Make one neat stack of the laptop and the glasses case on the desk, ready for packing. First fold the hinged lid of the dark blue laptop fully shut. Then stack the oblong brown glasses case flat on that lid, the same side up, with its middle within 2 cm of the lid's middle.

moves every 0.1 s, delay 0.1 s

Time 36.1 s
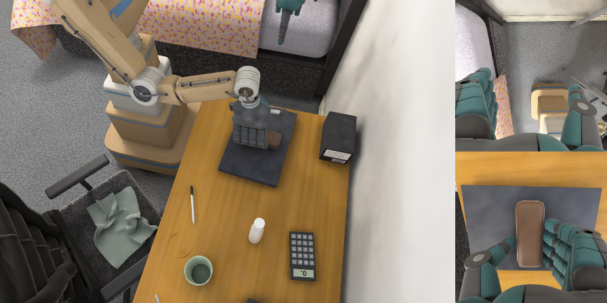C563 R529745393517598494468499405058t500454680i543538684m514538684r486538684l457538684e437700411 L565739528500600501476501403157t500597680i543407683m514407683r486407683l457407683e488688556

R498477501500500499500t500492500i500509500m500509500r500509500l500509500
R497470502501500498500t500486500i500514500m500514500r500514500l500514500
R494463502503500495500t500482500i500518500m500518500r500518500l500518500
R490458503505500492500t500480500i500519500m500519500r500519500l500519500
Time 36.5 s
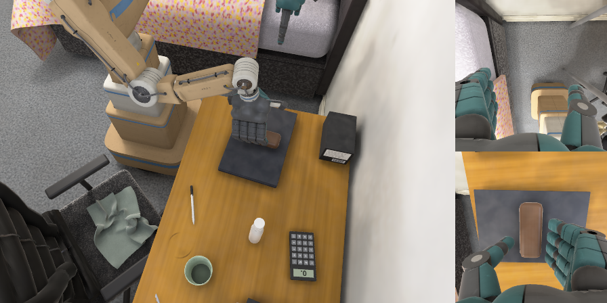C563 R528735394520598494468501405075t500447680i543548684m514548684r486548684l457548684e437699409 L565739528500600501476500403157t500597680i543407683m514407683r486407683l457407683e487688556

R484457504506500490500i500515500m500515500r500515500l500515500
R481459506507500490500t500491500
R480465507506500492500
R483471506505500494500
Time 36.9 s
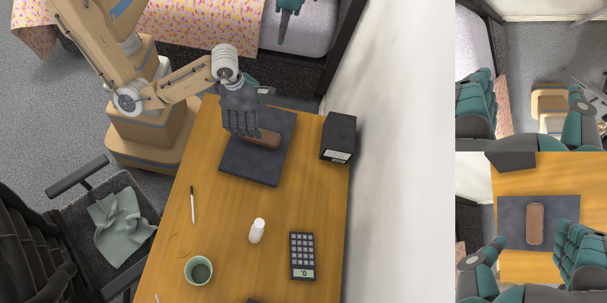C563 R520716396536593502469514406108t500432681i543565684m514565684r486565684l457565684e426698396 L565739528500600501476500403157t500597680i543407683m514407683r486407683l457407683e488688556

R487480505504499496500
R490486504503499497500
R494492503
hold
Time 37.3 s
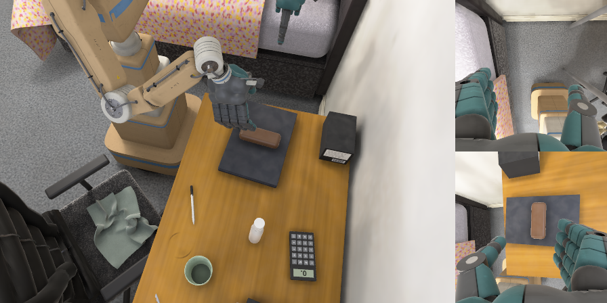C563 R516710397540591506470519406109t500431681i543566684m514566684r486566684l457566684e421696391 L565739528500600501476500403157t500597680i543407683m514407683r486407683l457407683e488687556

hold
hold
hold
hold
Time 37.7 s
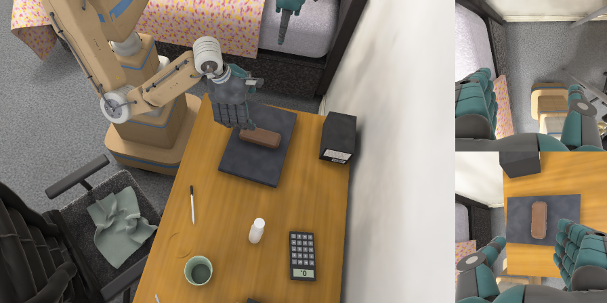C563 R516710397540591506470519406109t500431681i543566684m514566684r486566684l457566684e421696390 L565739528500600501476501403157t500597680i543407683m514407683r486407683l457407683e488688556

hold
hold
hold
hold
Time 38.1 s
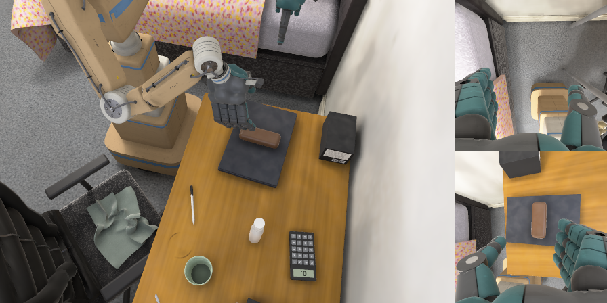C563 R516710397540591506470519406109t500431681i543566684m514566684r486566684l457566684e421696390 L565739528500600501476501403157t500597680i543407683m514407683r486407683l457407683e488688556

hold
hold
hold
hold
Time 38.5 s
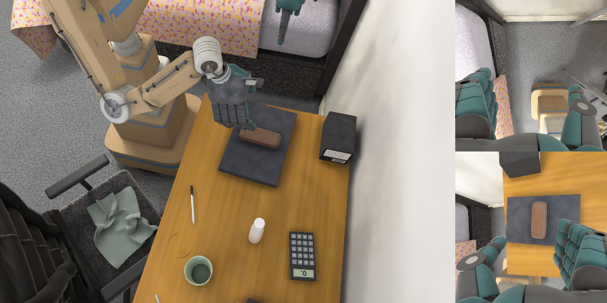C563 R516710397540591506470519406109t500431681i543566684m514566684r486566684l457566684e421696390 L565739528500600501476501403157t500597680i543407683m514407683r486407683l457407683e488688556

done
